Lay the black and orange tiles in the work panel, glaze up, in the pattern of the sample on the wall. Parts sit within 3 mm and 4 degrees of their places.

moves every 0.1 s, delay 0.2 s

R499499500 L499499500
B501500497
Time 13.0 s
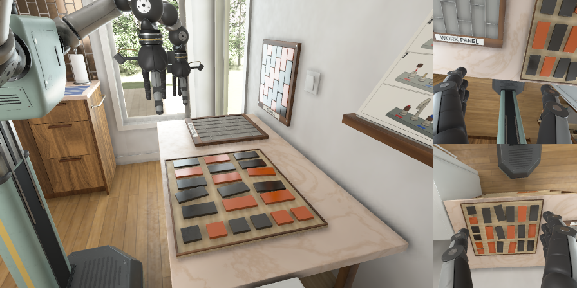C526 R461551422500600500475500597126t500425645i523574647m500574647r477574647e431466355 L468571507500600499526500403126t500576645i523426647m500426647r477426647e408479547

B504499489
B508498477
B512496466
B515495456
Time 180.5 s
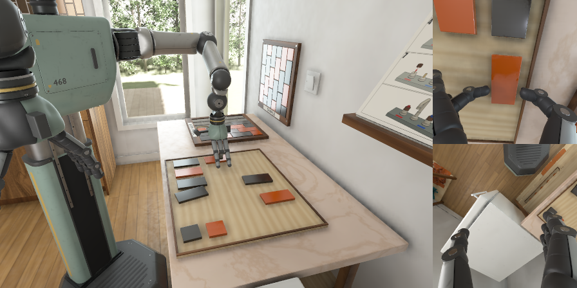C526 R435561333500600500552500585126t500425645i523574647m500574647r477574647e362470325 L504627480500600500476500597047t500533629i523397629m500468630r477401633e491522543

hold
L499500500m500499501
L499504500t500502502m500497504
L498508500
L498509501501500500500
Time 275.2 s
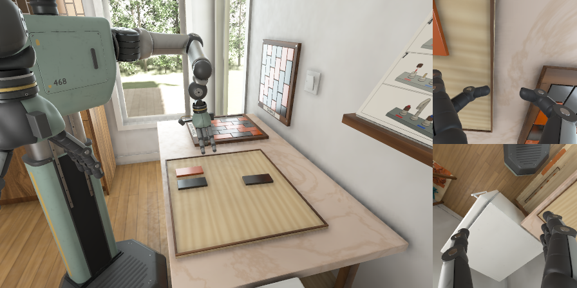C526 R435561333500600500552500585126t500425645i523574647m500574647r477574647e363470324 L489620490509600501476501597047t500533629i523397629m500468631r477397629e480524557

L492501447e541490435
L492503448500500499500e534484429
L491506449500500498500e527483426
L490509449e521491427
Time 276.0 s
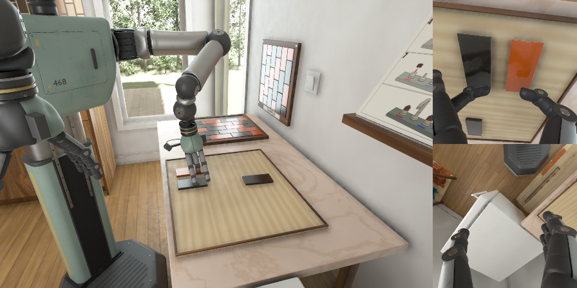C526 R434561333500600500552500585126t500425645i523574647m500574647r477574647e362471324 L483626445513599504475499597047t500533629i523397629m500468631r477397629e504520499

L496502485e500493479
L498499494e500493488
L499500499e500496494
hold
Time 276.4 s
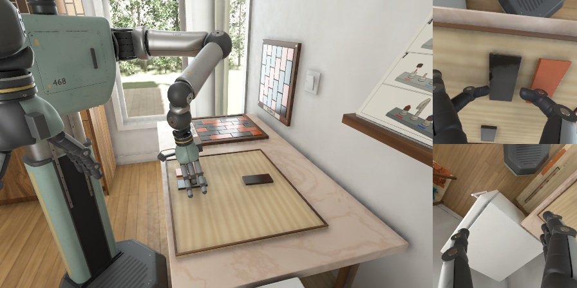C526 R434561333500600500552500585126t500425645i523574647m500574647r477574647e362471324 L481627436513599504475499597047t500533629i523397629m500468631r477397629e504519487

L500499501
hold
hold
hold
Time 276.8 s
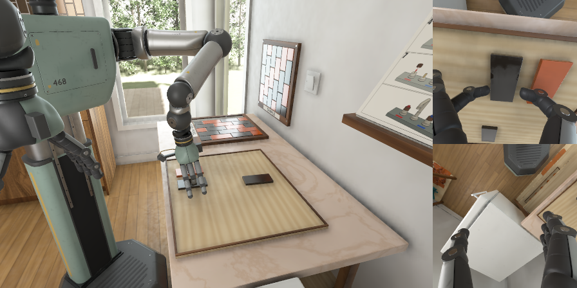C526 R434561333500600500552500585126t500425645i523574647m500574647r477574647e362471324 L482627436513599504476500597047t500533629i523397629m500468631r477397629e504518487

L500500502
hold
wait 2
L499504501500501499500t500503503m500497504
L499508501
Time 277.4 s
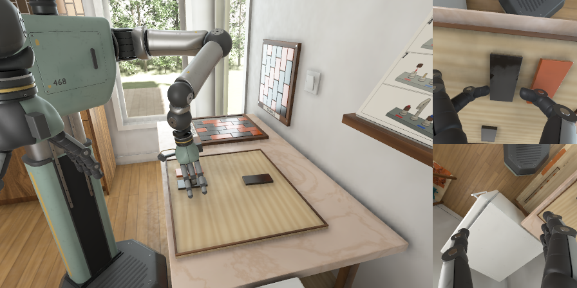C526 R434561333500600500552500585126t500425645i523574647m500574647r477574647e362471324 L482627437513599504476500597047t500533629i523397629m500468631r477397629e504518488

L500509500500501499500
L500507499500502499500
L499505500
hold
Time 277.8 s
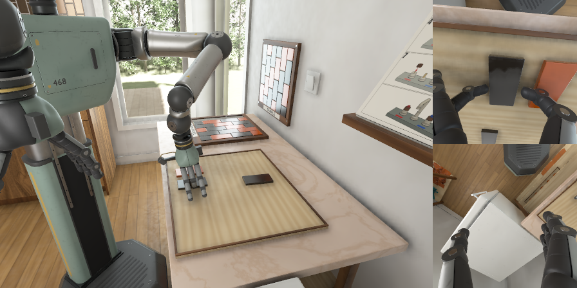C526 R434561333500600500552500585126t500425645i523574647m500574647r477574647e362471324 L482631436514599504478500597053t500536632i523397629m500465634r477397629e504521486

L500501501
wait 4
L500499502t500497497m500502497
Lt500493497m500506497
L500498501t500490498m500509497
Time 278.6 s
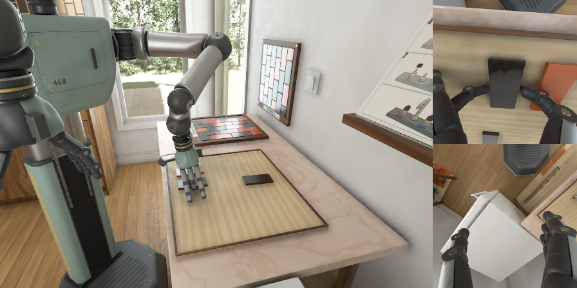C526 R434561333500600500552500585126t500425645i523574647m500574647r477574647e362471324 L482631436514599503478500598052t500536631i523397629m500466634r477397629e504521486

Lt500500501m500502500
Lt500500501i500503503m500504499r500504503
Lt500500499i500505504m500505497r500505504
Lt500497497i500505504r500506505
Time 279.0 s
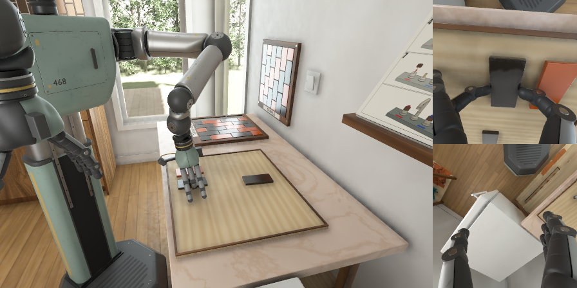C526 R434561333500600500552500585126t500425645i523574647m500574647r477574647e362471324 L482631436514599504478500598044t500532630i523398629m500470632r477398629e504521486

L499500501m500503498r500505504
Lt500494498i500504503m500505499r500504504
Li500505504m500507499r500504503
Lt500493498i500506504r500504503
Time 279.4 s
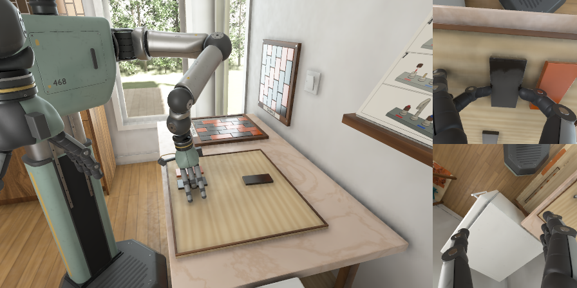C526 R434561333500600500552500585126t500425645i523574647m500574647r477574647e362471324 L482631436514599504478500598043t500532629i523403634m500471630r477404635e504521486

L500499501i500506504m500509498r500502501
L500494501t500493498m500510497r500503502
L500487502t500492497i500506504m500511496r500504502
L500479504i500505504m500513495r500505503
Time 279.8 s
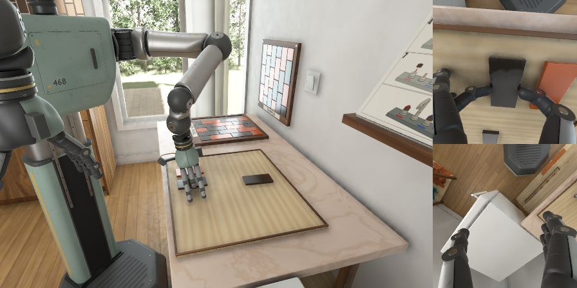C526 R434561333500600500552500585126t500425645i523574647m500574647r477574647e362471324 L482630436514599503478500598042t500531629i523408637m500471631r477408637e504521487

L501474508t500491497i500505503r500505503
L505475519i500505503m500514495r500505503
L508482532t500490496i500502501m500515494r500505503e500486536
L512491543i500503502m500516494r500505503e498492548
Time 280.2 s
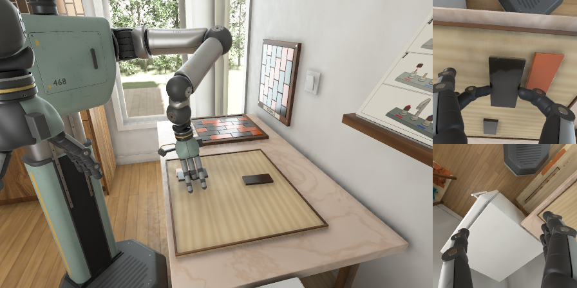C526 R434561332500600500552500585126t500425645i523574647m500574647r477574647e362471324 L483620440514599503478500598042t500531629i523414641m500471631r477413640e504514493

L515497550t500489496i500504502m500517493r500504502e494498557
L515500553m500518493r500504502e490500562
L514499552
L515499551i500503501r500503501
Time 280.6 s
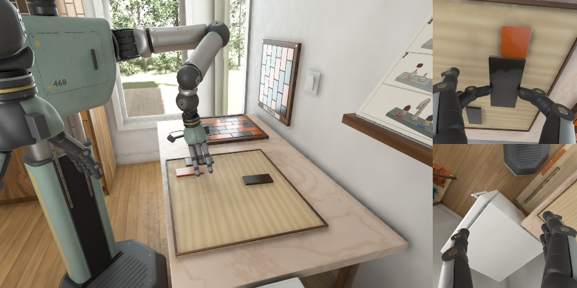C526 R435561333500600500552500585126t500425645i523574647m500574647r477574647e362471324 L489618460514599503478500598042t500530629i523418643m500471631r477418643e502512517

L514500551
L514499552500499499500t500489495i500503501r500502501
L514499552
L515498552
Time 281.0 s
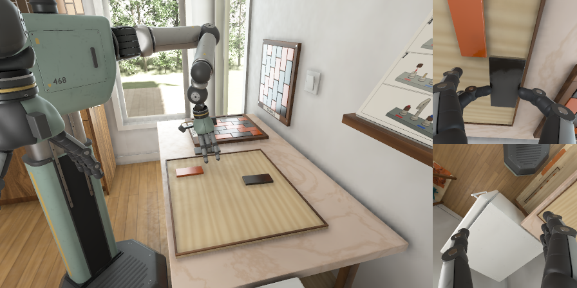C526 R435561333500600500552500585126t500425645i523574647m500574647r477574647e363470324 L495618482514599503478501597042t500531630i523421644m500471631r477421644e490515545

L515499551500500500500
L514499551
L514499550
L514499551
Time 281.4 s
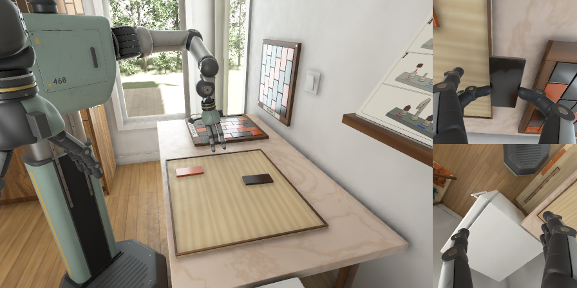C526 R435561333500600500552500585126t500425645i523574647m500574647r477574647e363470324 L502618504514599502477501597042t500531630i523422645m500471631r477422645e470521566

L514499551
L514498551
L514498551
L514499550500499500500
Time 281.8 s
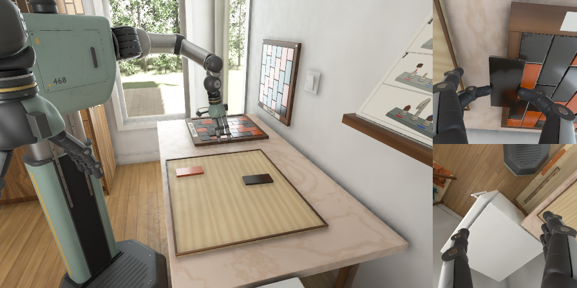C526 R435561333500600500552500585126t500425645i523574647m500574647r477574647e363470324 L508618526514599502477501597042t500531630i523422645m500471631r477422645e453525576

L514499551e483497507
L514499550500500499500
L514499550500500499500
L514498549
